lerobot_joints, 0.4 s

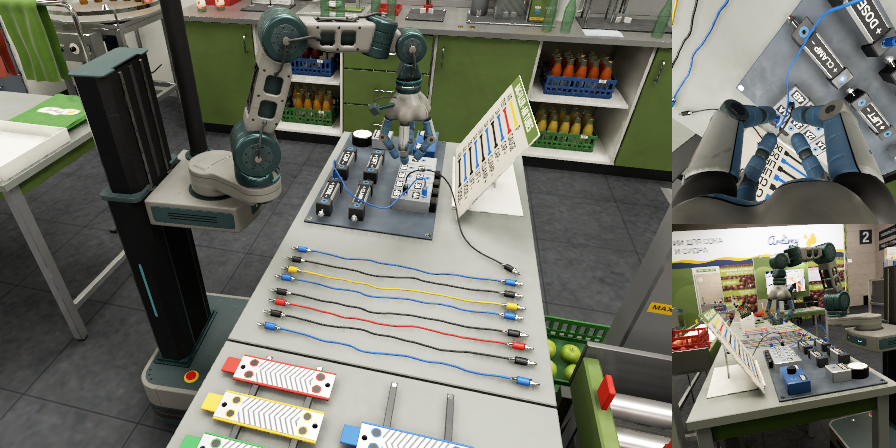R joints 27 -51 11 94 15 73 -74, 566 43 1030, 6 -6 -100, 11 99 -5, 36, tips 0 -27 157, 27 0 157, 0 27 157, -27 0 157. Torso joints 566. Base. Camera 572 -1043 1584, -14 80 -59, 99 17 -1
{"j1.pos": 26.6, "j2.pos": -50.7, "j3.pos": 10.6, "j4.pos": 94.2, "j5.pos": 14.9, "j6.pos": 73.0, "j7.pos": -74.2, "grip.pos": 22, "thumb_x.pos": 0.0, "thumb_y.pos": -27.2, "thumb_z.pos": 157.3, "index_x.pos": 27.1, "index_y.pos": 0.0, "index_z.pos": 157.3, "middle_x.pos": 0.0, "middle_y.pos": 27.3, "middle_z.pos": 157.3, "ring_x.pos": -27.2, "ring_y.pos": 0.0, "ring_z.pos": 157.3, "t1.pos": 566.1, "forward.pos": 0.0, "left.pos": 0.0, "turn_left.pos": 0.0}

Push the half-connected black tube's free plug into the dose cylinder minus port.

{"j1.pos": 26.3, "j2.pos": -32.5, "j3.pos": 14.6, "j4.pos": 87.5, "j5.pos": -23.6, "j6.pos": 76.4, "j7.pos": -23.9, "grip.pos": 22, "thumb_x.pos": 0.0, "thumb_y.pos": -27.2, "thumb_z.pos": 157.4, "index_x.pos": 27.0, "index_y.pos": 0.0, "index_z.pos": 157.4, "middle_x.pos": 0.0, "middle_y.pos": 27.1, "middle_z.pos": 157.3, "ring_x.pos": -27.1, "ring_y.pos": 0.0, "ring_z.pos": 157.3, "t1.pos": 566.1, "forward.pos": 0.1, "left.pos": 0.0, "turn_left.pos": 0.0}
